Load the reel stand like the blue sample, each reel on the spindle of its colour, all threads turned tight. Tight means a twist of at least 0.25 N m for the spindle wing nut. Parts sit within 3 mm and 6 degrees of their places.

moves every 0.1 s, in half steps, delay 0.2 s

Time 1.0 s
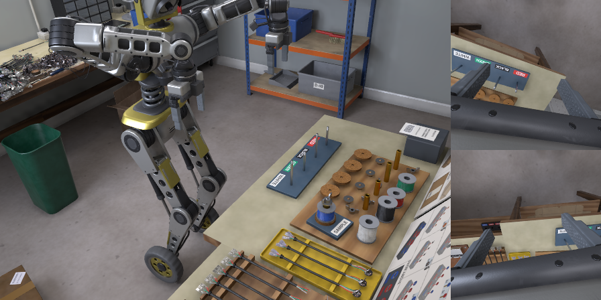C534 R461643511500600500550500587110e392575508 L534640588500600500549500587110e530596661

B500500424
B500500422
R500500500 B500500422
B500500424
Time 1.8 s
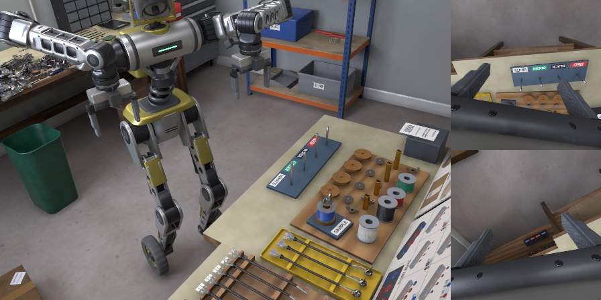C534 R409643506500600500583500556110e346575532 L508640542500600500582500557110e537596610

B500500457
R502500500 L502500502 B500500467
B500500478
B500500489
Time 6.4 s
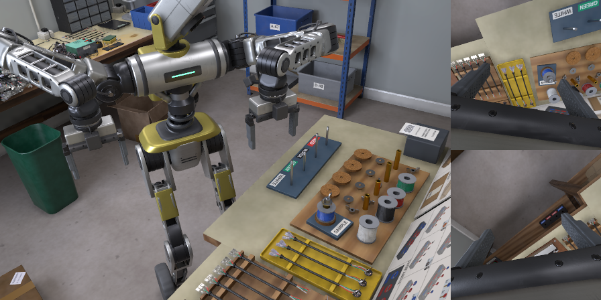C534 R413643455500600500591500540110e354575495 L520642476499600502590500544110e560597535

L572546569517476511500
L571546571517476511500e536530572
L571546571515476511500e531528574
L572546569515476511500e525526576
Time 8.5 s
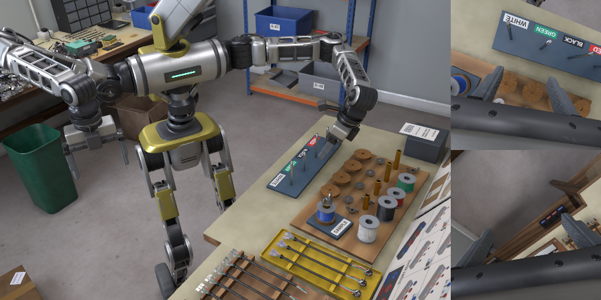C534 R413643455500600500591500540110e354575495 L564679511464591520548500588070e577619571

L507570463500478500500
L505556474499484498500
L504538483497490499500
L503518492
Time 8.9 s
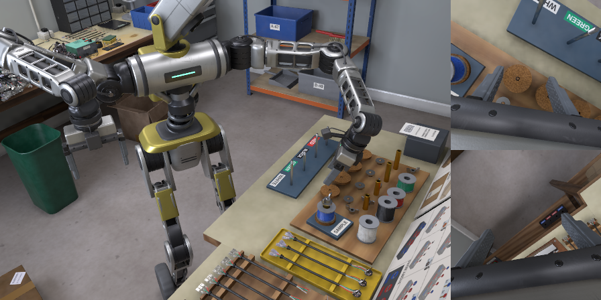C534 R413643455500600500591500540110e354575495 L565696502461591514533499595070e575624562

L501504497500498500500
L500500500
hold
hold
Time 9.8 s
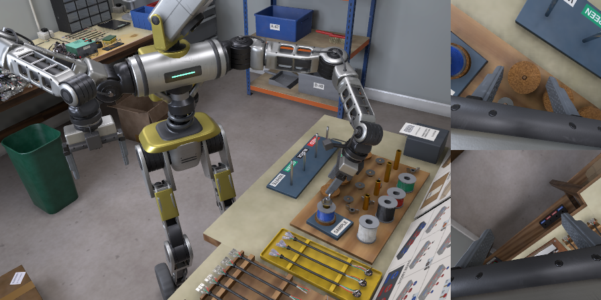C534 R413643455500600500591500540110e354575495 L566702499461591511528500596070e575626559

L500510500
hold
hold
L500500500498500501460
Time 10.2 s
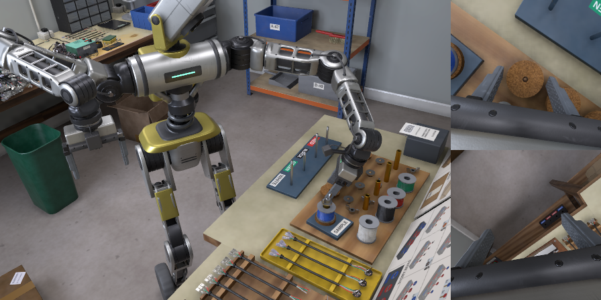C534 R413643455500600500591500540110e354575495 L566706499461591512528500596070e574628558

L500500500500500500460
L500500500500500500460
L500500500500500500490
L500500500500500500490
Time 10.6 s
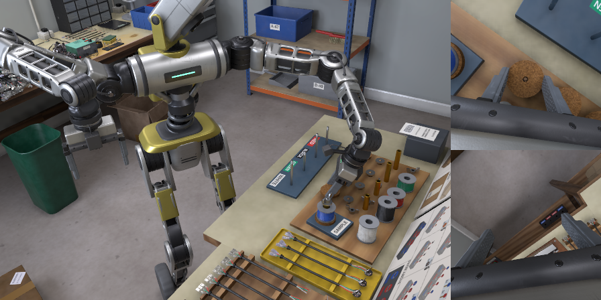C534 R413643455500600500591500540110e354575495 L566706499461591511528500596054e574628558

L500500500500500500490
L500498500
L500488500
L498474501
L491456504
L478442511
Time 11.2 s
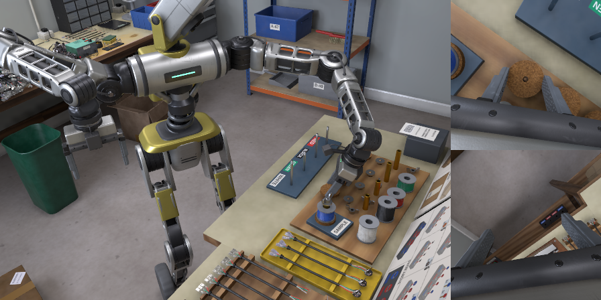C534 R413643455500600500591500540110e354575495 L566705499461591511528500596054e574628559

L459432520
L440430528
L429436532
L424444536e506476536
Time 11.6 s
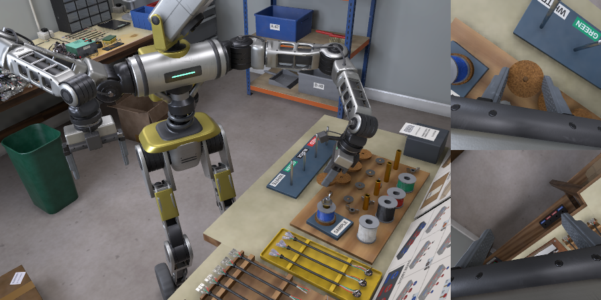C534 R413643455500600500591500540110e354575495 L561694502461592511528500596054e576623565

L422452537
L426466535
L449492524
L474512510
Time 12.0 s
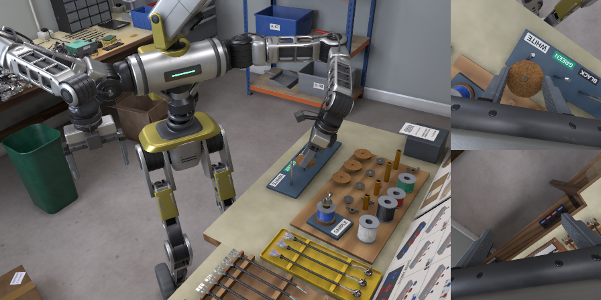C534 R413643455500600500591500541110e354574495 L545681509461592511528500596054e577618573

L491514504
hold
hold
hold
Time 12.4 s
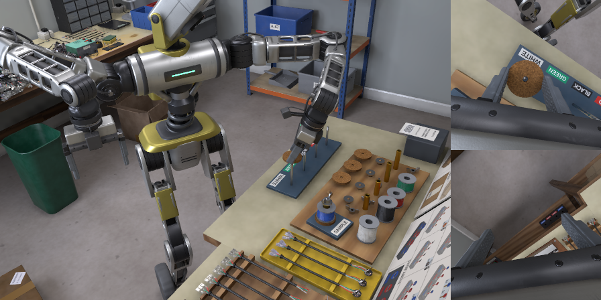C534 R413643455500600500591500540110e354575495 L537681513461591511528500596054e577619575

L500504500
L500508500
L500510500
L502512499
L500512500
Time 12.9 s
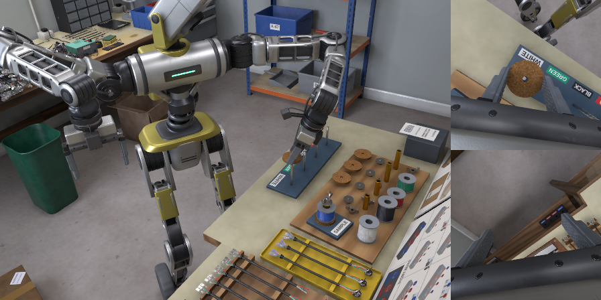C534 R413643455500600500591500540110e354575495 L537682513461591511528500596054e577619575

L500512500
L500512500
L500512500
L502510499
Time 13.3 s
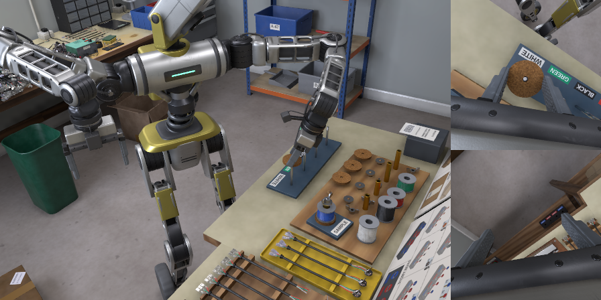C534 R413643455500600500591500540110e354575495 L538685513461591511528500596054e577620575

L504508499
L503506501
L501504504
L500504504
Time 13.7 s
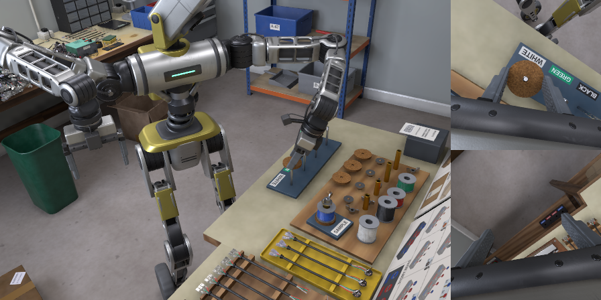C534 R413643455500600500591500540110e354575495 L538687512460591511528500596054e577620574

L497504503
L496504501
L496504500
L499500496502500499500
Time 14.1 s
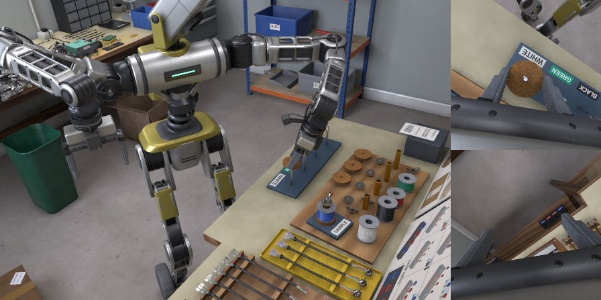C534 R413643455500600500591500540110e354575495 L538687512461591511527501596054e577620575

L501500497
L504500499
L504500500
L503502501
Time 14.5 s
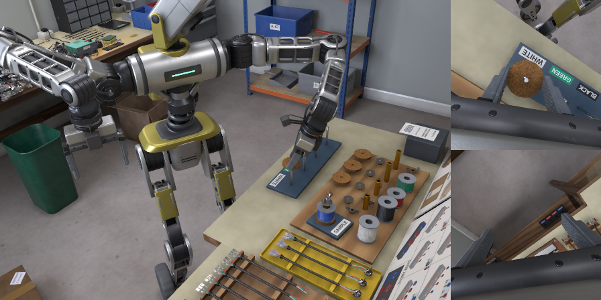C534 R413643455500600500591500540110e354575495 L537687512461591512528499596054e577621573

L501504502
hold
hold
hold
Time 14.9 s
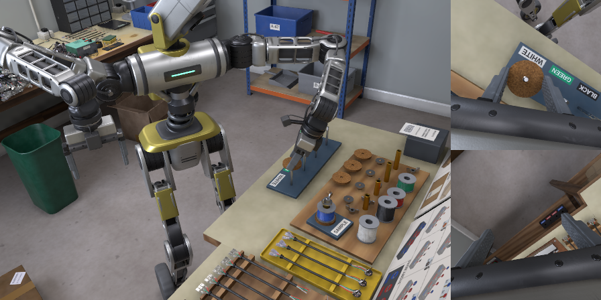C534 R413643455500600500591500540110e354575495 L538688512461591512528500596054e577621574

L500518500
L500538500
L500552500
L500558500e499514486
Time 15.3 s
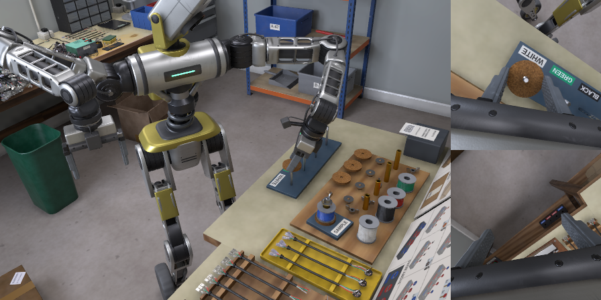C534 R413643455500600500591500540110e354575495 L538690513461591512528499596054e577621574

L500558500e499512486
L500554500
L500542500
L500530500
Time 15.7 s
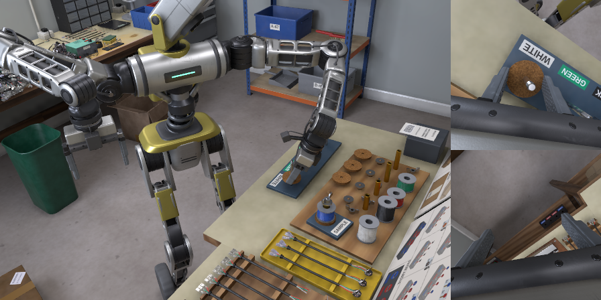C534 R413643455500600500591500540110e354575495 L538703513461591512528499596054e577624571

L500516500
hold
hold
L500500500500500500518
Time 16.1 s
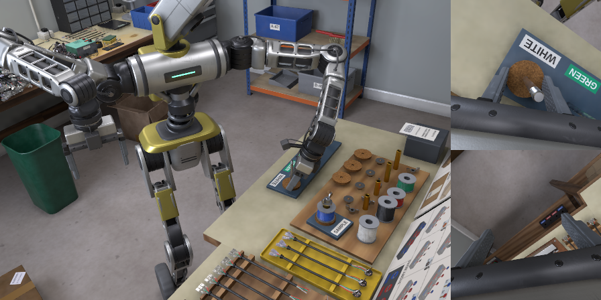C534 R413643455500600500591500540110e354575495 L538708513461591512528499596054e576627569

hold
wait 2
L503498501
L513486501
L530474501
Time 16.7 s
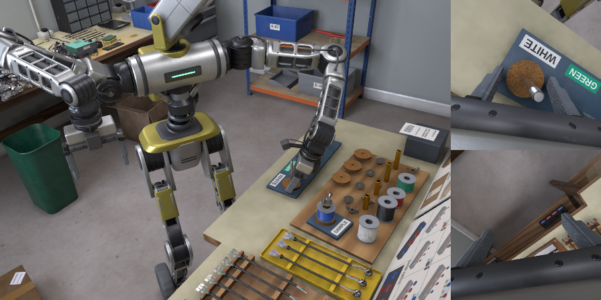C534 R413643455500600500591500540110e354575495 L538708513461591512528500596072e576627569

L561474502
L586478505
L599482507
L604484507
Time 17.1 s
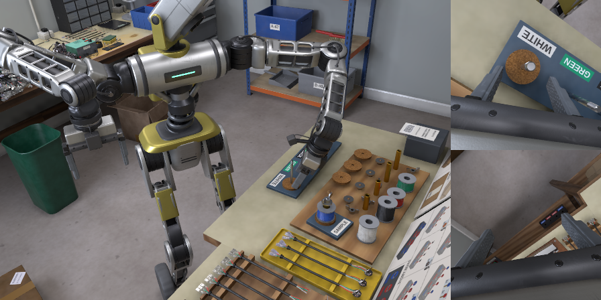C534 R413643455500600500591500540110e354575495 L545704513461591511528500596072e577625572

L601488506
L595492506e500494489
L572500504
L548506503499500498500
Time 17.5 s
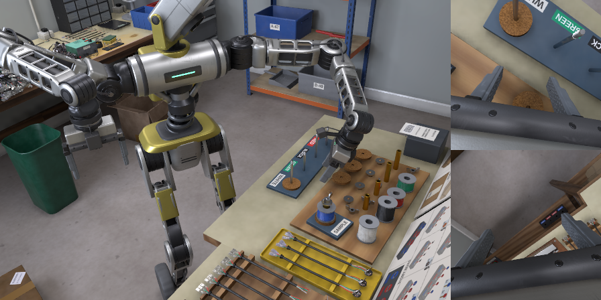C534 R413643455500600500591500540110e354575495 L567700514461591511528500596072e577625575

L522506502
hold
hold
hold
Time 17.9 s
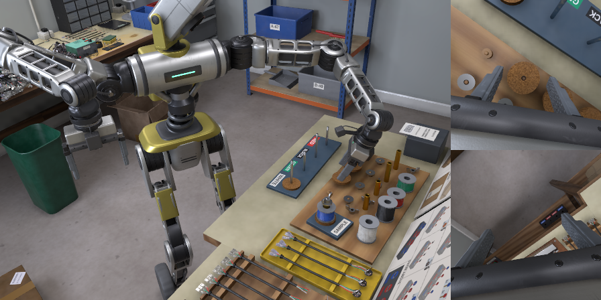C534 R413643455500600500591500540110e354575495 L578701515461591511528500596072e577624572

L499514498
L499526498
L499528498
L499520498
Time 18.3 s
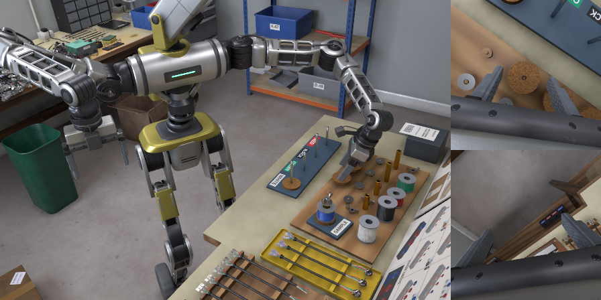C534 R413643455500600500591500540110e354575495 L578702515461592511528500596072e577625572

L500512500
hold
hold
hold
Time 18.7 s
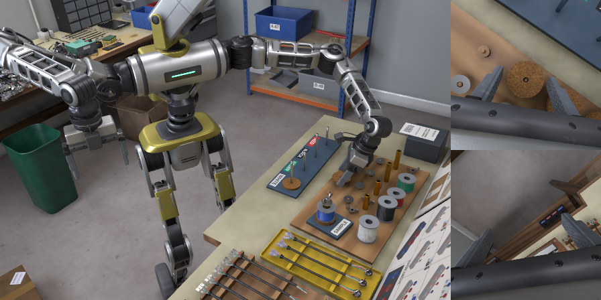C534 R413643455500600500591500540110e354575495 L578706515461592511528500596072e577627570

L500498500500500500460
L500500500500500500460
L500500500500500500460
L500500500500500500490
L500500500500500500490
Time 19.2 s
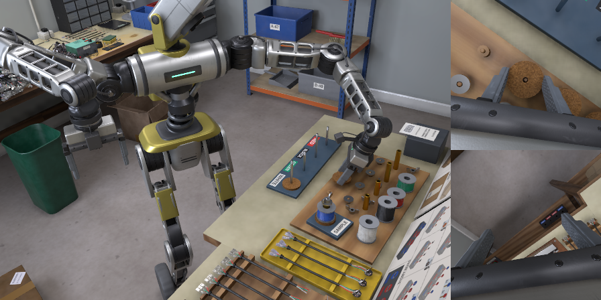C534 R413643455500600500591500540110e354575495 L578706515461592511528500596054e577627570

L500500500500500500490
L500494500
L500482500
L493466503
L481456512
L464448523
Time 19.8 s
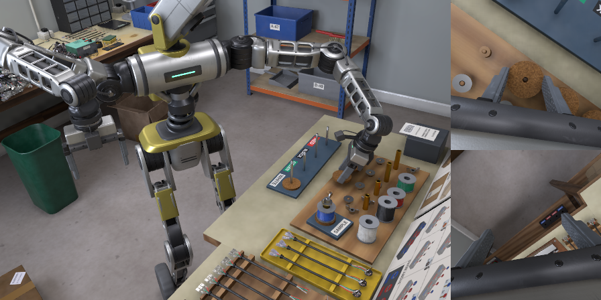C534 R413643455500600500591500540110e354575495 L578704515461592511527500596054e577626571

L444446532
L432448539
L426452542
L426458542
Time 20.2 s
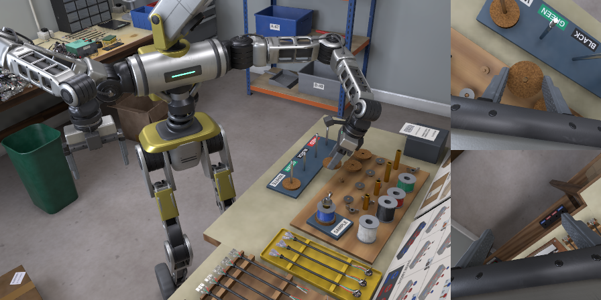C534 R413643455500600500591500540110e354575495 L569693520462592511528500596054e577622581

L429466543
L444482532
L469506519
L488516507
